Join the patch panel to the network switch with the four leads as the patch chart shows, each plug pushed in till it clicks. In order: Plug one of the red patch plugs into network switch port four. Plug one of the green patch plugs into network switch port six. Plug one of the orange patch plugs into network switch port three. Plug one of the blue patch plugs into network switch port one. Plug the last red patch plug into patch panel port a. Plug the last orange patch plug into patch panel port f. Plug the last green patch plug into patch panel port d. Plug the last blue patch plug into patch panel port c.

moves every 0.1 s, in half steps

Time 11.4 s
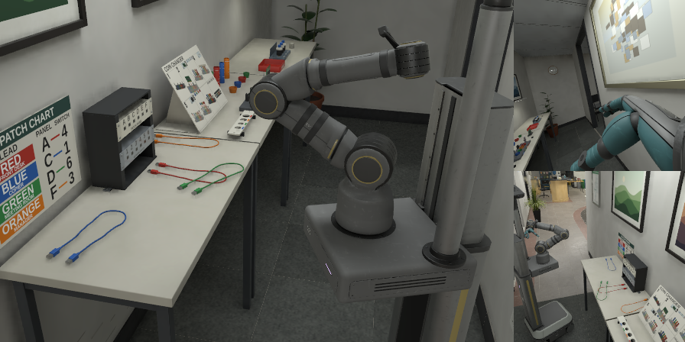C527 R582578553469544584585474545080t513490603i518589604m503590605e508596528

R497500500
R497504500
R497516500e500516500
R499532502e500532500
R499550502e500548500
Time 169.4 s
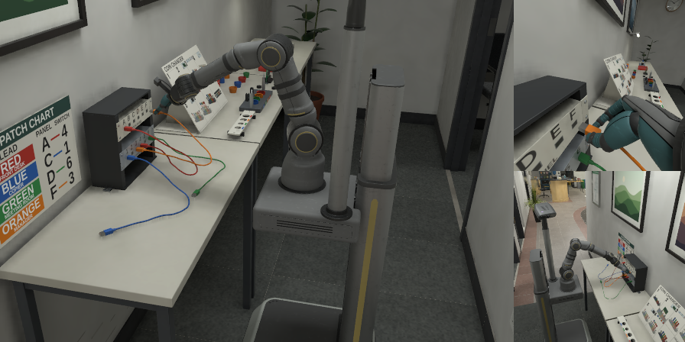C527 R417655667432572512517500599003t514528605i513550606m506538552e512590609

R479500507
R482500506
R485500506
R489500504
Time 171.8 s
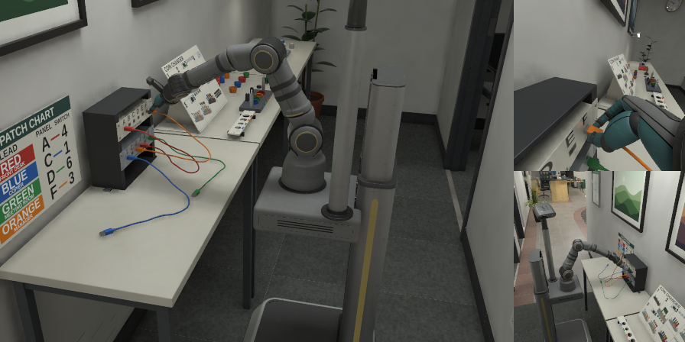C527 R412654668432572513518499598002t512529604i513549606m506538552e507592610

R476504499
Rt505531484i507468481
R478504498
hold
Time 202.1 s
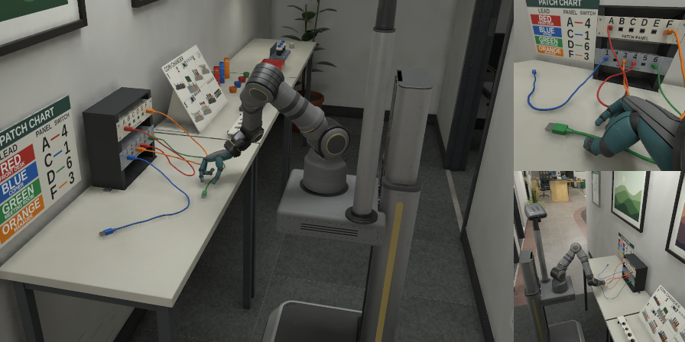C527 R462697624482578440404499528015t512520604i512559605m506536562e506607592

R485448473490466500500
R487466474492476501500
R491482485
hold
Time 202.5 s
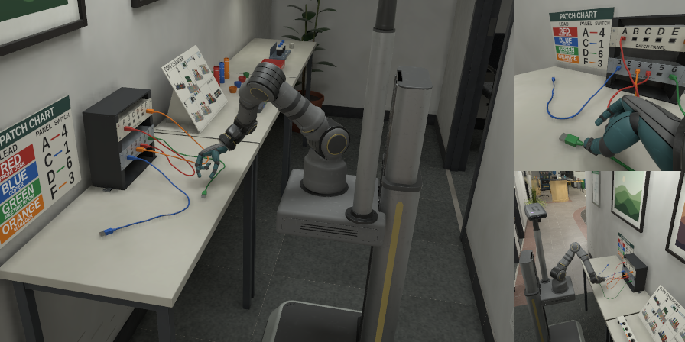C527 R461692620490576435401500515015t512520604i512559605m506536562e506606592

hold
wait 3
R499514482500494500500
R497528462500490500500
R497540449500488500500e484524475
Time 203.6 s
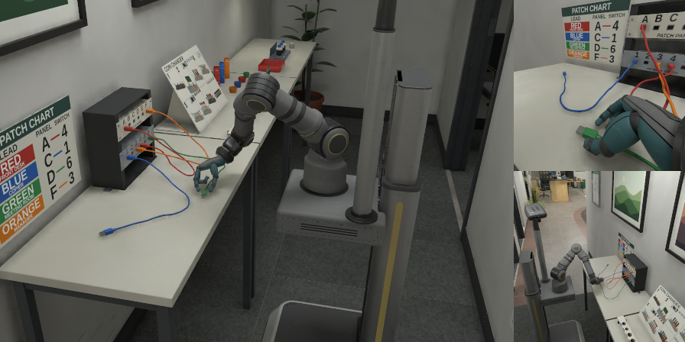C527 R460700610494576435400500509015t512520604i512559605m506536562e502613586

R499512494
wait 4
Rt500499500
hold
Rt499499500
Ri501499500
hold
Rt499502500i500498500
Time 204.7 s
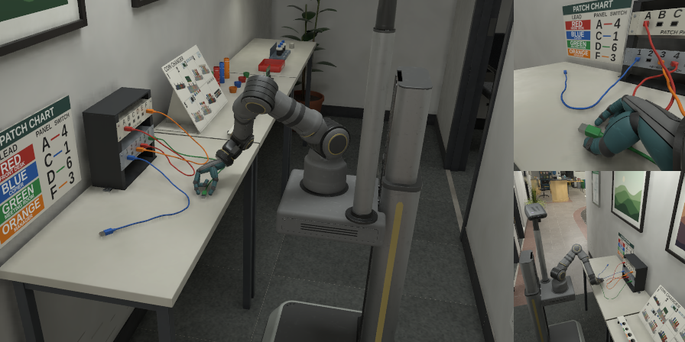C527 R460702610494576435400500508014t513521604i513558605m506536562e502613586

Rt500504500i500496500
hold
Rt499504500i500496500
Rt499504500i500496500
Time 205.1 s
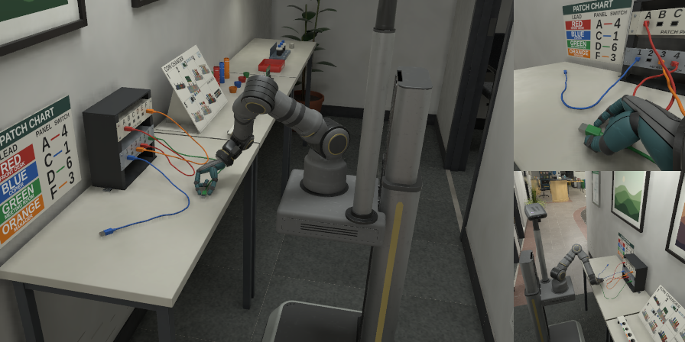C527 R460702609494576435400500508009t514524604i513554605m506536562e502613586

Rt499504500i500496500
Rt499504500i500495500
Rt499505500i500495500
Rt499505500i501495500
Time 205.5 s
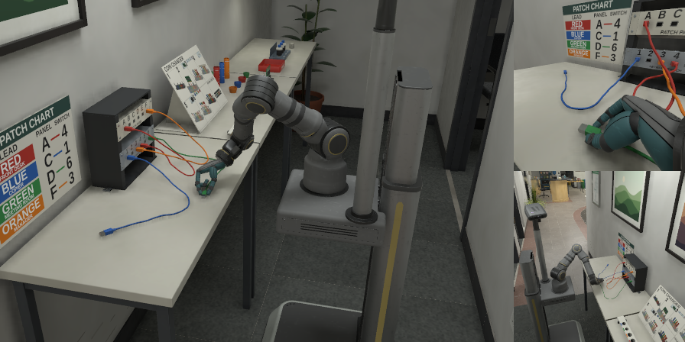C527 R460702609494576435400500509004t514527605i513551606m506536562e502613586

Rt500506498i501494498
Rt500511496i502489496m500500498
Rt501516493i503484493m500500497
Rt500514495i502488495
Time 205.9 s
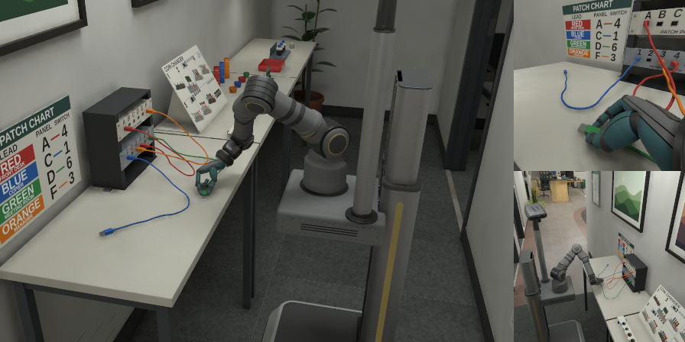C527 R460702609494576435400500508002t514528604i515549605m506537560e502613586

Rt500508497i501493497m500500497
Rt500506498i500494498
Rm500500497
hold
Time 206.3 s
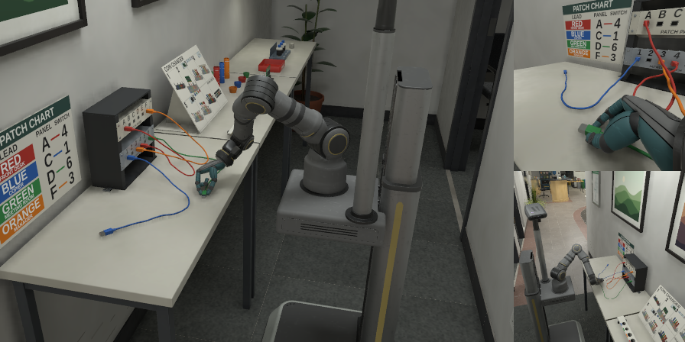C527 R460702609494576435400500508003t514528604i514550605m506537556e502614586

Rm500500497
hold
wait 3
Rt500508498i501492497m500501499e503490512
Re511472534
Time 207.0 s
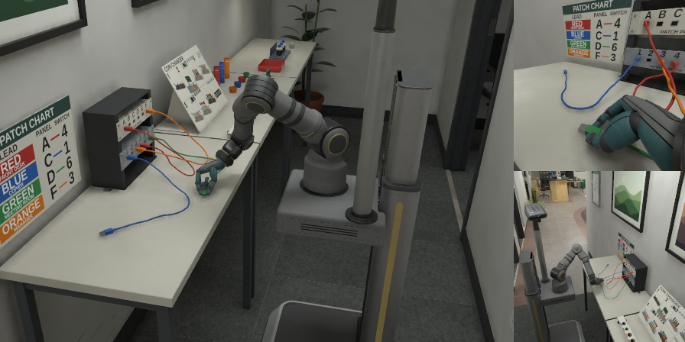C527 R460702609494576435400500509003t514528604i514550605m506537554e502613586

Ri501491497m500501499e519458556
Re526452567
Re529456569
R499480502500504500500m500500499
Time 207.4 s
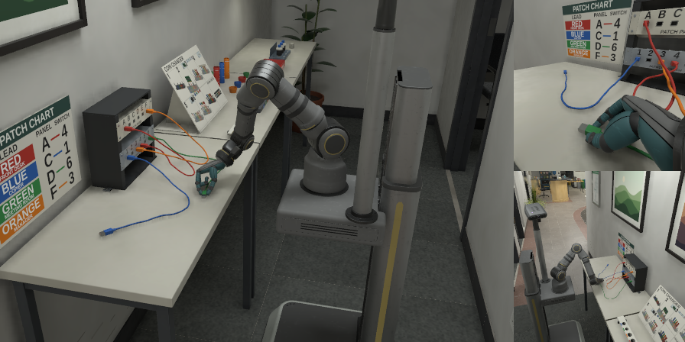C527 R460702609494575435400500509003t514528604i514550605m506538553e506606596

R500450503500508500500e550454504
R497418508500524500500e570446466
R492400514500542500500e594438449
R479398529500558500500e608436463
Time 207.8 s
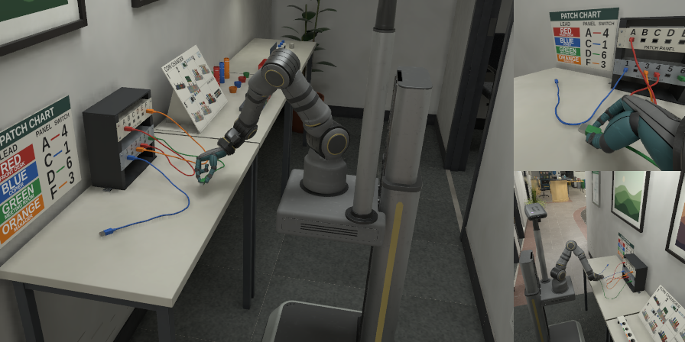C527 R459689611484576437403500524003t513528604i514550605m506538552e516597594

R467404548498564499500t501509497
R456412562497566500500t501511496i501489496
R450416570500566500500t502513495i502487495
R446418572500568500500t502511497i502489496
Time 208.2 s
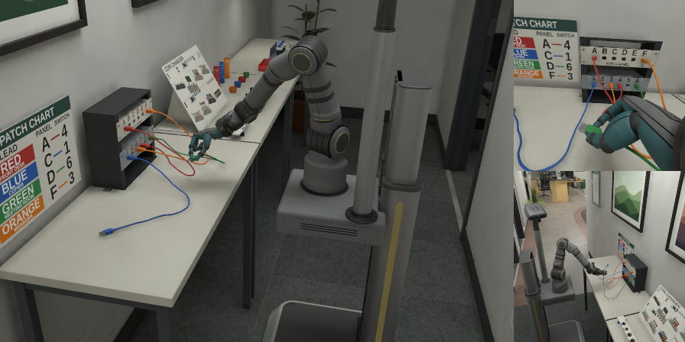C527 R451674621462576447419500558003t514528604i513550605m506538552e534588595

R444418573500568500500t501513496i502487495
R449426567500564500500t501515495i502485494
R457436558500554500500t501517494i503483493
R463444547500546500500t502518493i504481492e517500534
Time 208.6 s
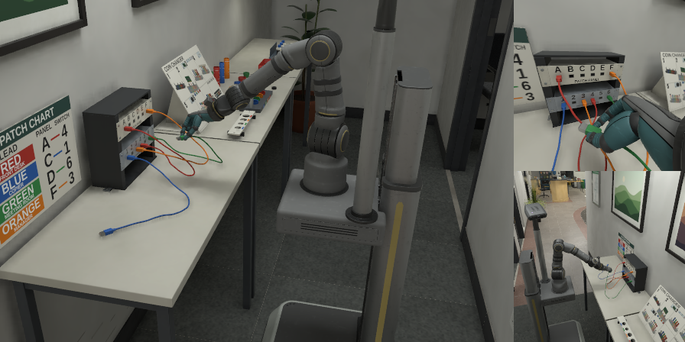C527 R443662632446575463444501583002t514529604i513550605m506538552e546586606

R463444547502544501500t502514495i503485494e505504529
R453438552502550501500t501508498i502491497e494508549
R444434561502558501500t500507498i501492497
R431444558500564500500t500509497i501490497
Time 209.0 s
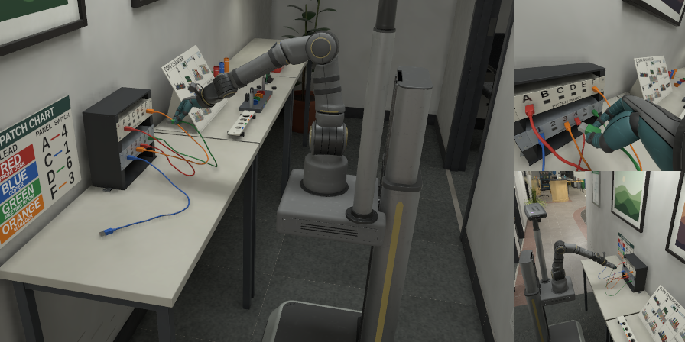C527 R435652642437575480470501595003t514528604i513550605m506538552e546587614

R419464551501566498500t501512496i502489496
R406492538501566498500t501514495i502486495
R404516528501562498500t501515495i503484494
R415534517502556501500t501517494i503482493
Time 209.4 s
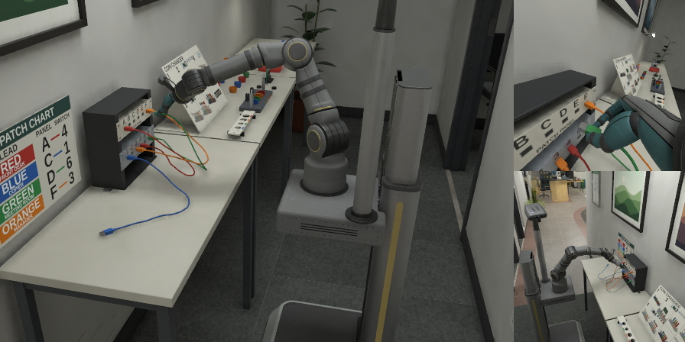C527 R420650649435576504507501600003t514528604i514549605m506538552e529596628

R436538510502544501500t502519493i504481492
R462526503
R483512502502512501500
Rt501515495i503485494
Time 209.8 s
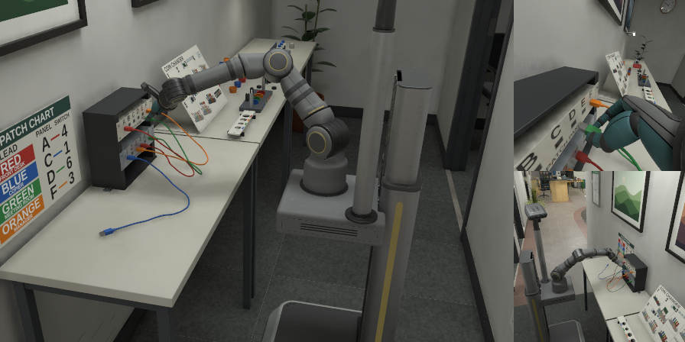C527 R414655650436575514523501597002t514528604i513549605m506538552e516604629

Rt501509498i502491497
Rt500507498i501492497
hold
Rt500509497
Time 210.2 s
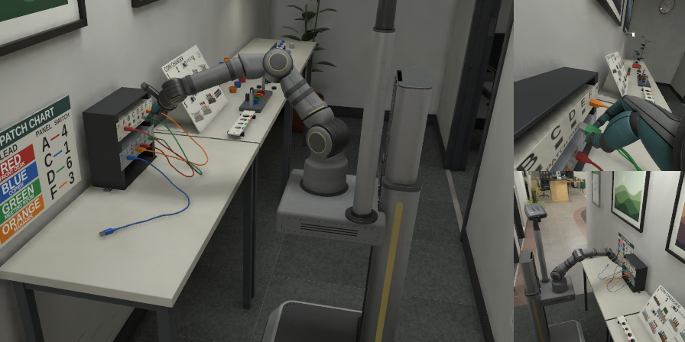C527 R414655650436575515523501597003t514527605i513549605m506538552e515605629

hold
hold
R493498502499498494500
R485498506497498490500
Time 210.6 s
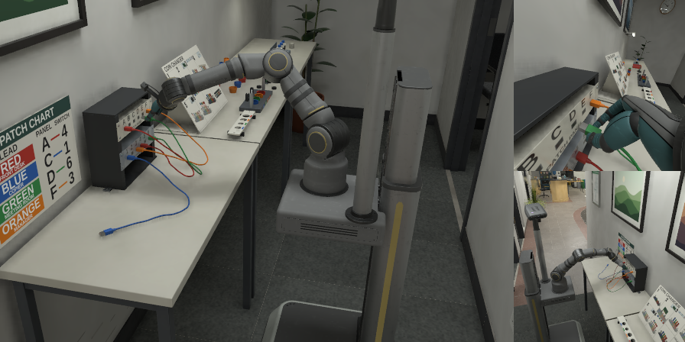C527 R413654650437576514522500597003t514528604i513550605m506538552e515605629

R481500505497498490500
R482500506
R483500505500498497500
R485498506
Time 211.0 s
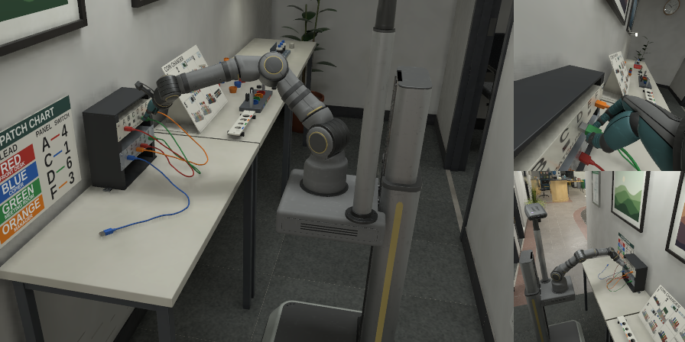C527 R410655651439578513521501598003t514528604i513550605m506538552e512608629

hold
hold
Rt503510497i502489496
Rt503512496i502487495
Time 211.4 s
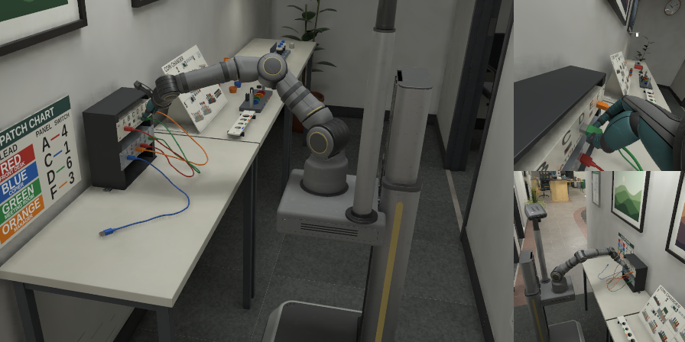C527 R409655652440579513521500598003t513528604i513550605m506538552e511608629

Rt503514495i502486494
Rt503516494i503484494
Rt503518493i503483493
Rt503519493i503482492
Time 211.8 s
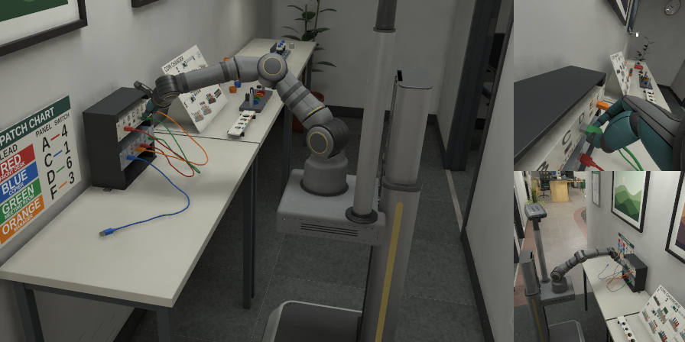C527 R409655652440579513521500598002t513529604i513550605m506538552e511608629

Rt503518493
Rt504521491i503478489
R492498497t504526487i500472484
R488498496t505527486i501471483
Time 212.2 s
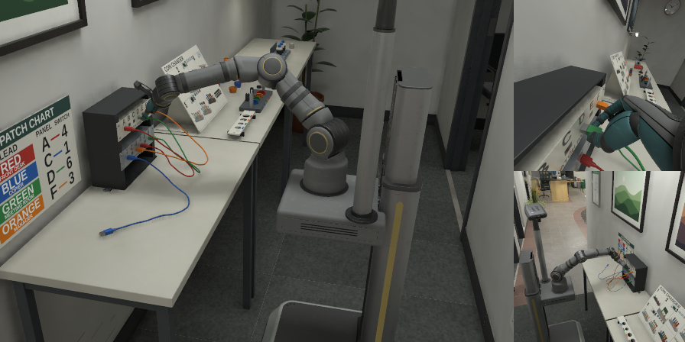C527 R409654652440579513521501598001t512530604i514550605m506538552e511608629

R488498496t506525488i504473486
R487500497t507527487i506472485
R484502498t506528486i506471484
R484504498
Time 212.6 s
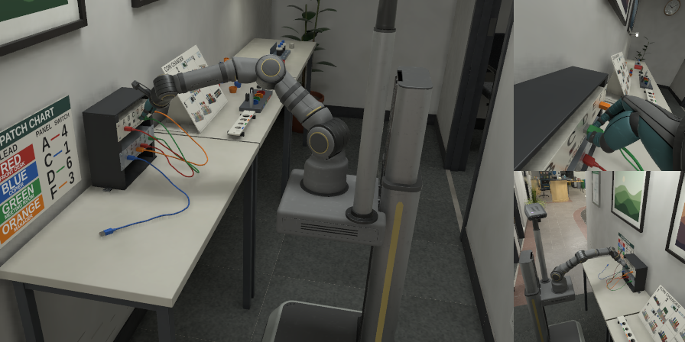C527 R408654651440579513522500598001t513530604i513550605m506538552e510610628

R484504498
R481504498
R480502499
R480504499
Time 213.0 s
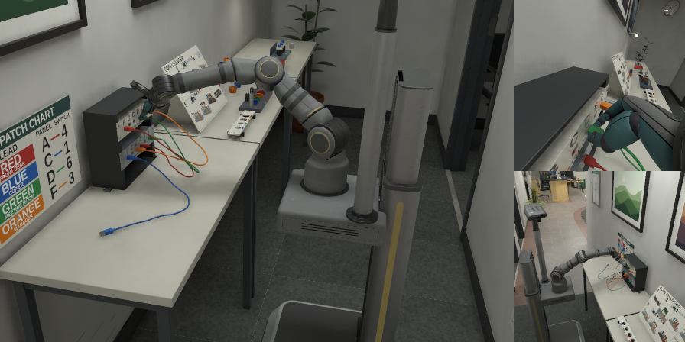C527 R407654652440579513522500598001t512530603i513550605m506538552e509611628

R480504499
Rt505528486
hold
hold
R494502498t503515495i503484494e502504507
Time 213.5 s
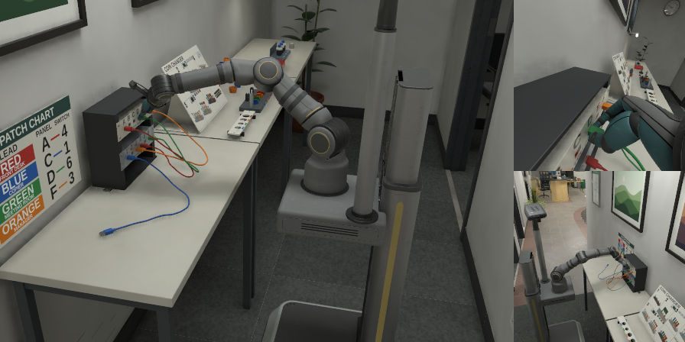C527 R406654652440579513522500598001t511530603i513550605m506538552e508611628

R500500500t501500500i500499500
Rt501499500i500501500
R502502501t501498500
R514502498500500500500t500498500i500501500
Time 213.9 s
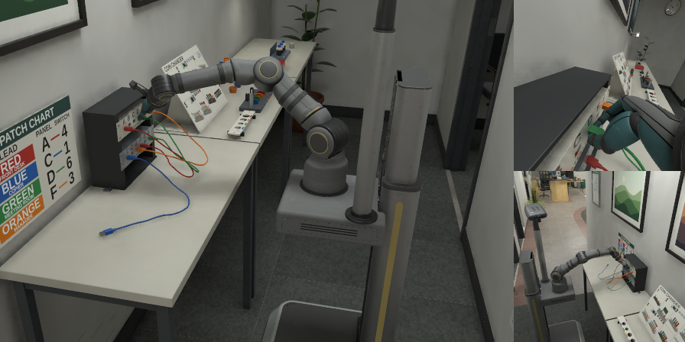C527 R406654652439579513521500598005t511528604i513553606m506538552e508611629

R529502495t500497500i500502500
R539502493t501494500i500504499m500499504
R542500492500502500500i500504499
R529500495t501497501i500502500m500500505
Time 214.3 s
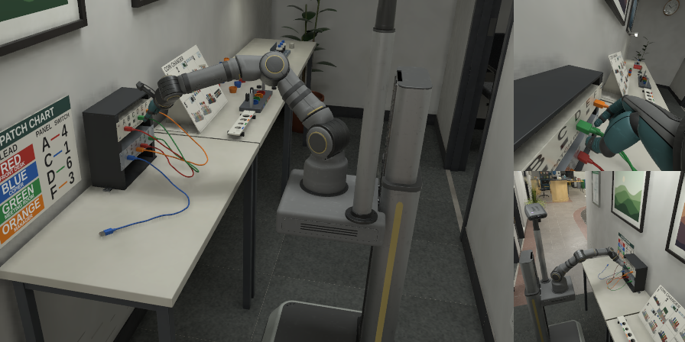C527 R412655650439578513522500598011t512523604i513557605m506537556e513607629

Rm499500505
Rm499500505
Rm500500502
Rt501500500m500500502
Rm500500502
hold
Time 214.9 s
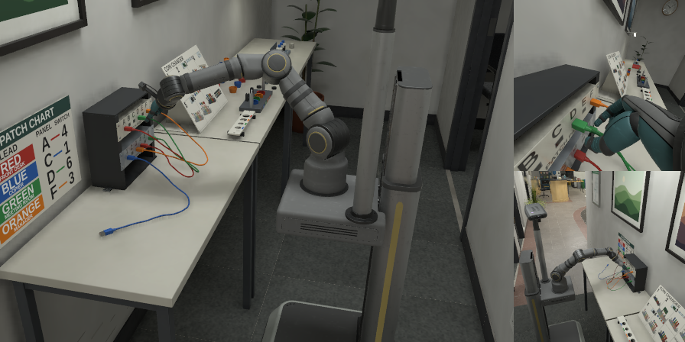C527 R413655650440579513522500598012t513522605i513557605m505537562e514606629

hold
R515482497t500498500i500502500
R533462493500498500500
R561440484500492500500t500498500
R579436471500484500500e596430479
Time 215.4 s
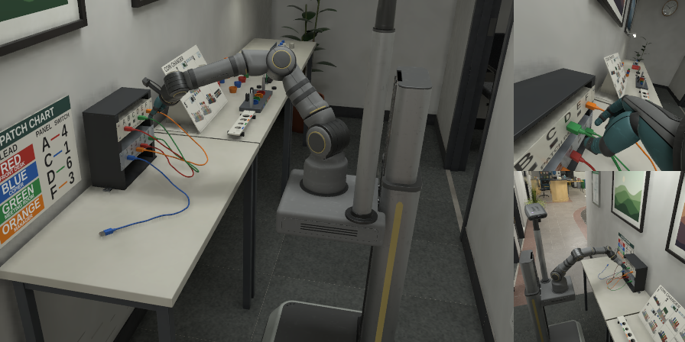C527 R418650649439578513521500598014t513521605i513559605m505537562e519601628

R573452440500478500500
R556474407500474500500
R532494380500472500500
R517504368500472500500
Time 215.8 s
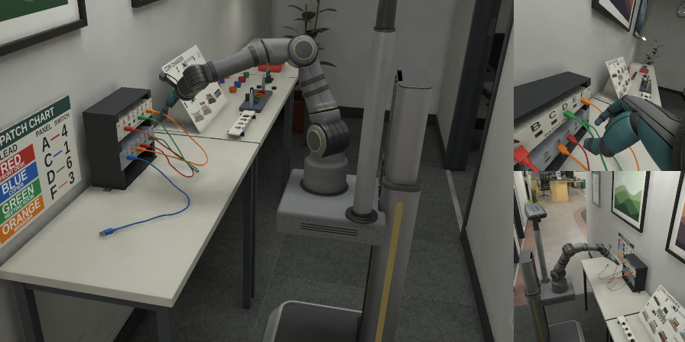C527 R428644636437578504507500600015t513520605i513559605m505537562e533591621

R509510367500472500500e510488467
R503516367500472500500e498496480
R495526371500470500500e481506492
R488536373500470500500e466512498
